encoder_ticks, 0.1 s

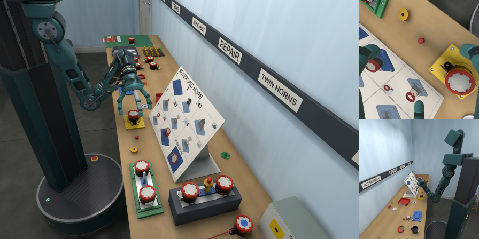R joints -44 10 137 -71 -107 -142, 401 83 111, 36 -25 -90, -67 61 -43, 132, tips 0 -73 153, 65 37 153, -65 38 153. Torso joints 604. Base. Camera 886 -568 685, -31 73 -60, 89 45 8
1548,2158,3605,1237,834,431,132,0,-73,153,65,37,153,-65,38,153,604,0,0,2048

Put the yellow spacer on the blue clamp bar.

1429,2179,3591,1184,815,446,117,0,-68,153,55,32,153,-56,32,153,604,0,0,2048
